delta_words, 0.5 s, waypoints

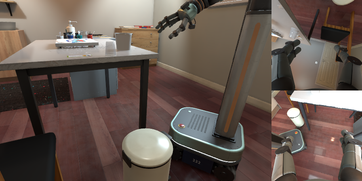R 348 -11 1395, -58 67 -46, -64 -3 77, 126, tips 0 -75 146, 12 74 147, -12 74 147. L 129 20 703, -77 63 -12, 33 23 -92, 93, tips 0 58 146, 12 -52 147, -12 -52 147. Camera 896, 1 39 92, 100 -2 0

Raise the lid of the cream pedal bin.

R right 0 L right 28 down 62 near 16 tipaway 15 ccw 16 tipleft 5 close 30t500485500i500515500m500515500
